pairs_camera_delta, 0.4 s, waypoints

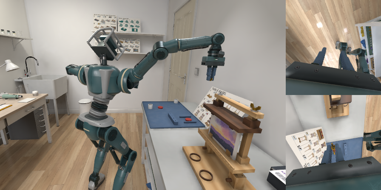R 385 -95 813, -3 96 27, -99 1 -16, 13. L -438 -98 1554, -4 96 27, 87 16 -47, 46. Base. Camera 514, 3 -96 -28

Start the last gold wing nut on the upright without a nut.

R: position x=-1 y=-1 z=+0 rotation rx=+0.0 ry=+0.0 rz=+0.0 grip=-13 | L: position x=-1 y=+0 z=+0 rotation rx=+0.1 ry=+0.0 rz=+0.0 | base forward=-69 left=-46 turn_left=-4.0
